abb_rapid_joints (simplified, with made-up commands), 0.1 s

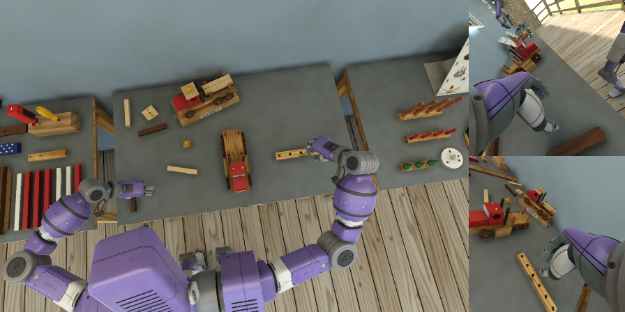R joints 52 78 7 80 95 -90 -36, 445 -520 237, 0 0 -100, 88 48 0, 15, tips 15 32 125, 24 62 126, 6 61 125, -10 41 66. L joints 99 66 -81 114 107 -58 -52, 425 167 84, 6 -1 -100, 0 100 -1, 61, tips 15 -9 124, 24 -85 125, 7 -85 125, -10 -40 66. Torso joints 428. Base. Camera 248 -195 1181, 24 -3 -97, -15 -99 0
T_ROB_R: MoveAbsJ [52.3,77.7,6.8,79.8,94.7,-90.5,-35.5], v10, fine, tool0;
T_ROB_R: g_MoveTo 15.0;
T_ROB_R: Set_thumb [14.5,31.6,124.7];
T_ROB_R: Set_index [24.0,61.7,125.6];
T_ROB_R: Set_middle [6.1,61.5,125.1];
T_ROB_R: Set_ring [-9.8,40.7,66.0];
T_ROB_L: MoveAbsJ [99.0,65.9,-80.9,113.6,107.4,-58.5,-51.9], v10, fine, tool0;
T_ROB_L: g_MoveTo 61.1;
T_ROB_L: Set_thumb [14.9,-8.5,124.5];
T_ROB_L: Set_index [23.6,-84.5,125.3];
T_ROB_L: Set_middle [6.6,-84.7,125.4];
T_ROB_L: Set_ring [-9.9,-40.5,66.0];
Set_torso [427.9];
Set_base [0.0,0.0,0.0];

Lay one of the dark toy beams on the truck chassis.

T_ROB_R: MoveAbsJ [52.2,77.7,6.7,79.7,94.6,-90.4,-35.6], v10, fine, tool0;
T_ROB_R: g_MoveTo 15.6;
T_ROB_R: Set_middle [6.1,61.6,125.2];
T_ROB_R: Set_ring [-9.8,40.7,66.1];
T_ROB_L: MoveAbsJ [96.6,69.0,-80.4,107.5,112.4,-61.8,-61.6], v300, fine, tool0;
T_ROB_L: g_MoveTo 61.5;
T_ROB_L: Set_thumb [15.3,-7.8,124.5];
T_ROB_L: Set_index [23.6,-84.7,125.3];
T_ROB_L: Set_middle [6.6,-84.9,125.4];
T_ROB_L: Set_ring [-9.9,-40.5,66.1];
Set_base [0.1,0.0,0.0];
